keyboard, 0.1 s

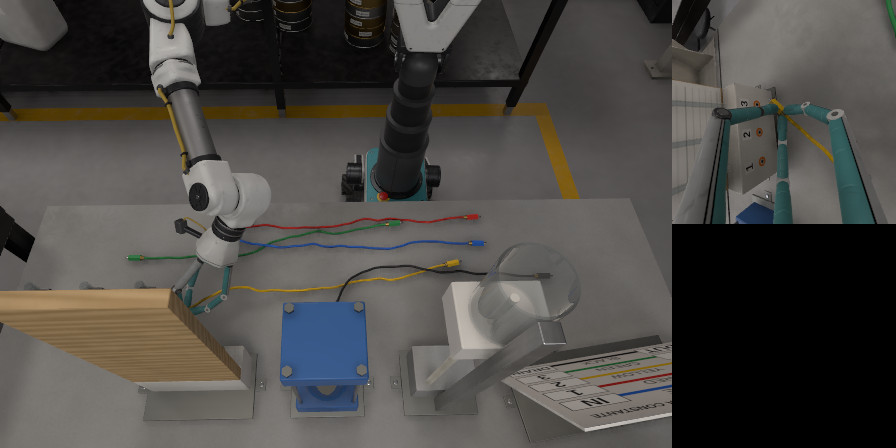R -301 873 299, -48 74 -47, 52 67 52, 9, tips 0 -17 200, 8 1 198, -8 1 198. Base. Camera 1738, 0 87 50, 100 0 0

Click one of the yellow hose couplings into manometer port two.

> d3 r1 w1 q4 x3
